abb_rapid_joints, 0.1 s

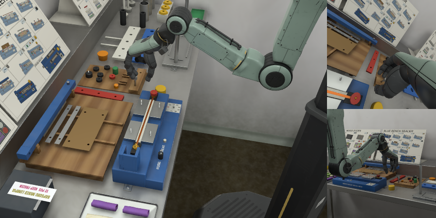R joints -35 -1 117 -4 -80 6, 471 279 111, -1 -1 -100, 88 47 -1, 34, tips 19 30 149, 31 83 150, 9 83 150, -13 48 80. Torso joints 798. Base. Camera -379 912 855, 57 -50 -65, -63 -77 4
MoveAbsJ [-35.0,-0.5,116.6,-4.3,-79.8,6.2], vmax, fine, tool0;
g_MoveTo 34.2;
Set_thumb [19.3,29.7,148.7];
Set_index [30.6,82.7,150.0];
Set_middle [8.5,83.2,149.9];
Set_ring [-13.3,48.0,79.6];
Set_torso [798.3];
Set_base [0.0,0.0,0.0];

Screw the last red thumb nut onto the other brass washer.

MoveAbsJ [-31.0,1.1,114.4,3.5,-78.5,-5.3], vmax, fine, tool0;
Set_thumb [19.6,29.0,148.9];
Set_index [30.6,82.8,150.0];
Set_middle [8.5,83.3,149.8];
Set_ring [-13.3,48.3,79.4];
